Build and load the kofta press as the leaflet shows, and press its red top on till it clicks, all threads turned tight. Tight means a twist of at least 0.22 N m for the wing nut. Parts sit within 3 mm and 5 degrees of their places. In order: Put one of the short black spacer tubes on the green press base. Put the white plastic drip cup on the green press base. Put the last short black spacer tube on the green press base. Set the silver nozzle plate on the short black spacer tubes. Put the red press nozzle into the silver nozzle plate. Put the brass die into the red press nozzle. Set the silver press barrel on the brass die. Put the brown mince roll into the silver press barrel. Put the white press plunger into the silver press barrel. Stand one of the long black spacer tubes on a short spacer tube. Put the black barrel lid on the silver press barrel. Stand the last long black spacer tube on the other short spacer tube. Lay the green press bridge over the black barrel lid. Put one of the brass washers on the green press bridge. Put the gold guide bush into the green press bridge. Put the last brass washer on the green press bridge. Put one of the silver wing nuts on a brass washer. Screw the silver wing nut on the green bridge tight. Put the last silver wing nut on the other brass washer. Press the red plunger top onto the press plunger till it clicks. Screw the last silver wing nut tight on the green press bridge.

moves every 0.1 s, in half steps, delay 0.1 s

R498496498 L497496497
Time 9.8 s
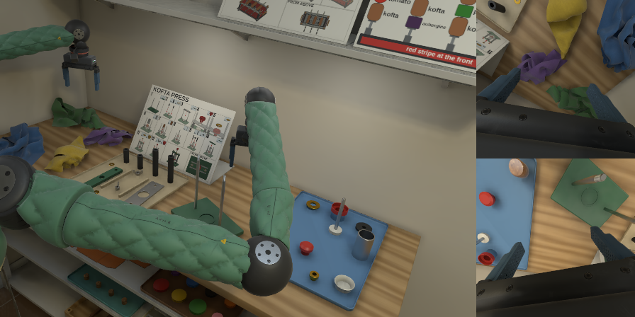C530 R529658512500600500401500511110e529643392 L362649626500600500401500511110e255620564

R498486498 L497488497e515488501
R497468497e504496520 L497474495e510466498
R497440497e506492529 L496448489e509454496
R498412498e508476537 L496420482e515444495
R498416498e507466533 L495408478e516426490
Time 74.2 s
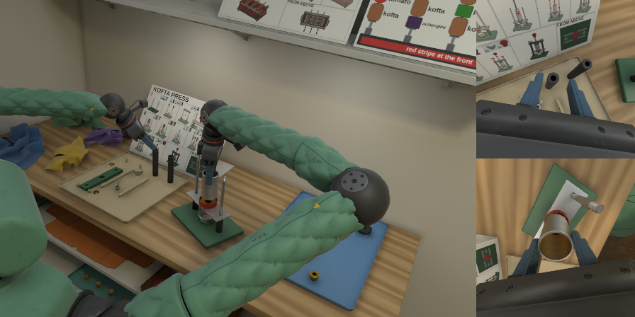C530 R499669511500600501486501401051e574608408 L442680577559577526540500408040e297627505

hold
hold
R498504498
R495510497
R495514497
R498514498
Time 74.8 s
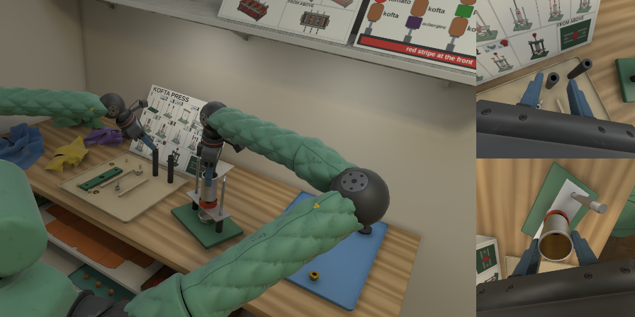C530 R498672511500600501487501401051e574608409 L442680577559577526540500408040e297627505

R500512498
R500510498
R498504498
R498500498
hold
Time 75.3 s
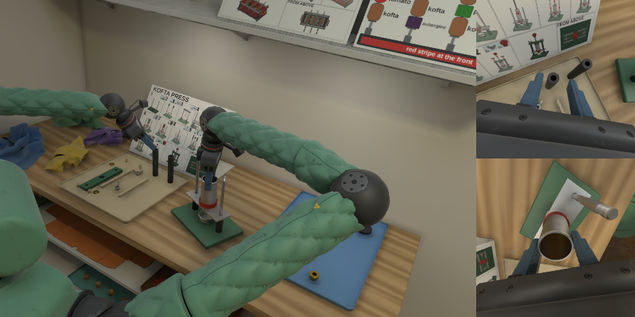C530 R499674511500600501486501401051e574609409 L442680577559577526540500408040e297627505

hold
R498498498500500500512
hold
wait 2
R498488498
R498474498
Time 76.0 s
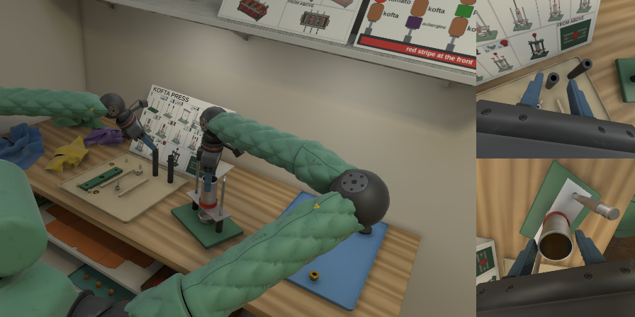C530 R499675511500600501486501401063e574609409 L442680577559577526540500408040e297627505

R503452487
R512432469
R520422449
R527420435e518510453
R533428427500498500494e523520448
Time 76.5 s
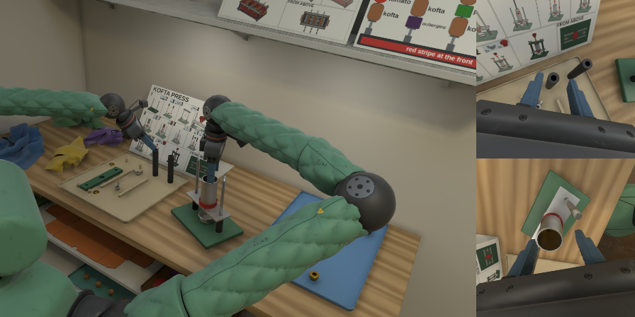C530 R502660503500600501487501401063e577609398 L442680577559577526540500408040e297627505

R539440424498498500500e527526445
R547466424e533542444
R556506428e540562448
R561544442e544580456
R561564460498498498500e540582469
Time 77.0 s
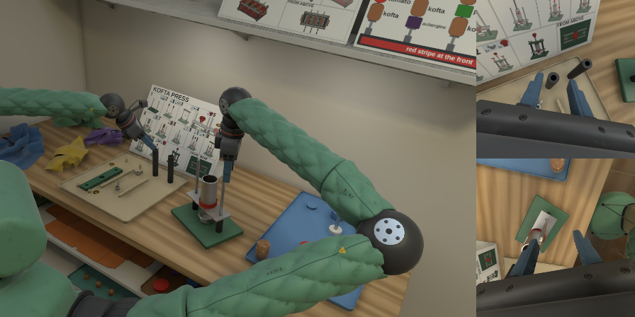C530 R515653485500600501487501401057e587623381 L442680577559577526540500408040e297627505

R559578471
R558580477
R557582479
R555580482
R555584482500498500500
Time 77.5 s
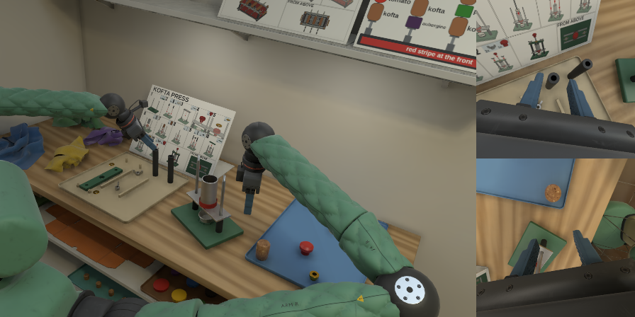C530 R531674478500600500488500401057e596647372 L442680577559577526540500408040e297627505

R556582484
R545566488
R529544492500500498500
R515522495
hold
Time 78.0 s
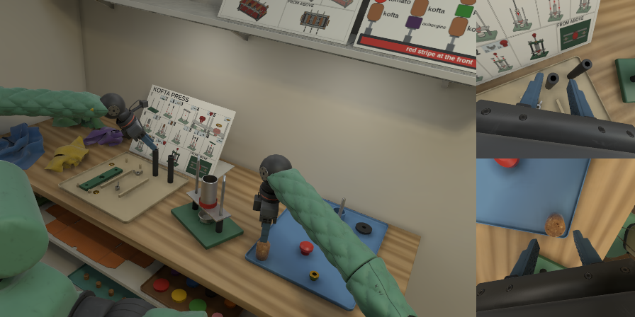C530 R543692475500600500489500401057e599665366 L442680577559577526540500408040e297627505

hold
hold
R498508498
R498518498
R497532497
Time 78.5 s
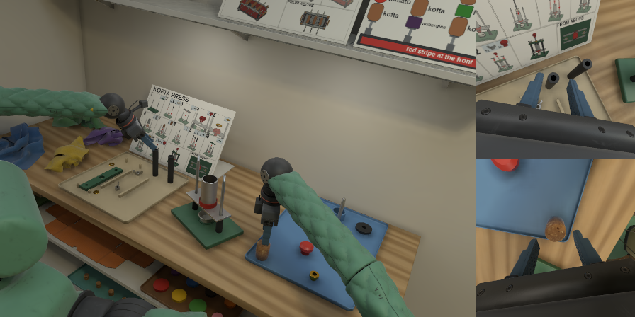C530 R543694475500600500489500401057e599666365 L442680577559577526540500408040e297627505

R497538497
R498532498
R498518500
hold
hold
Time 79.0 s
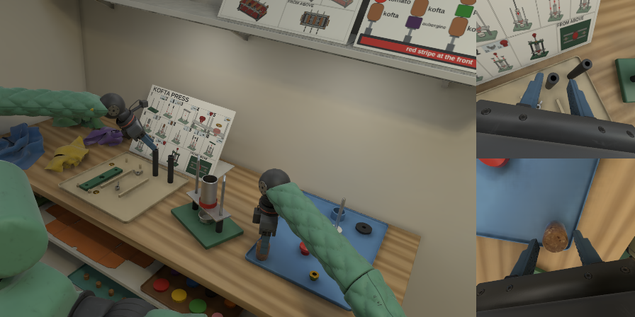C530 R543702475500600500489500401057e600669365 L442680577559577526540500408040e297627505

R497496497500500500476
hold
hold
hold
hold
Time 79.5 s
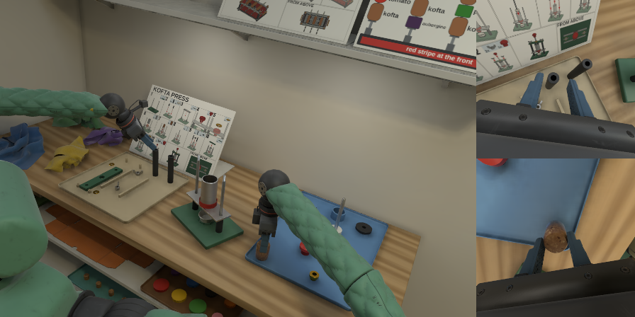C530 R543702475500600500489500401036e600670365 L442680577559577526540500408040e297627505

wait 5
R498498498
hold
hold
R498484500
R497466503
R490438519e494440530
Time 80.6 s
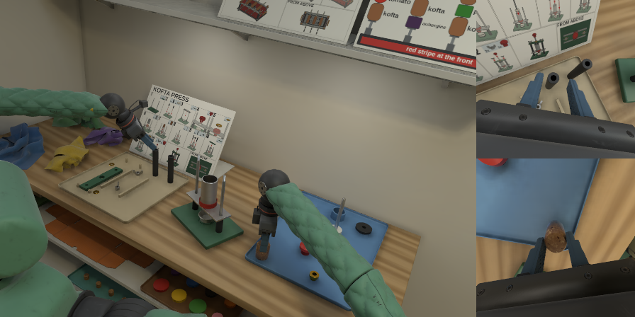C530 R543701475500600500489500401034e600667365 L442680577559577526540500408040e297627505

R484420538
R475412553
R471412555
R469410556502502500500
R467412554e466404561
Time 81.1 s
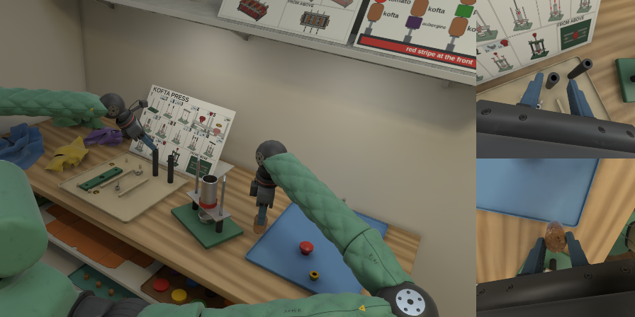C530 R538680487500600500489500401034e594640378 L442680577559577526540500408040e297627505

R458414554500502500500
R452418553
R444422551
R434430547
R419442544502502500500e449430568
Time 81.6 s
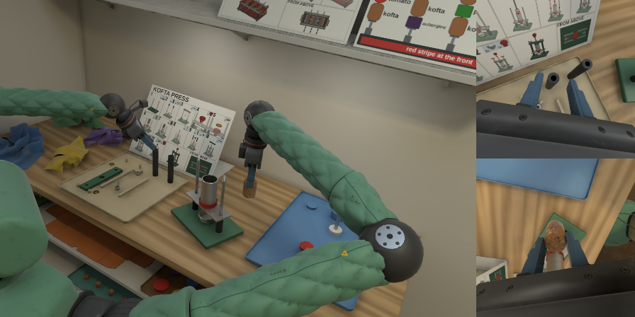C530 R526659502500600499488499401034e583617392 L442680577559577526540500408040e297627505

R410462538
R404484529
R408500518
R428508507500502502500
R453506502
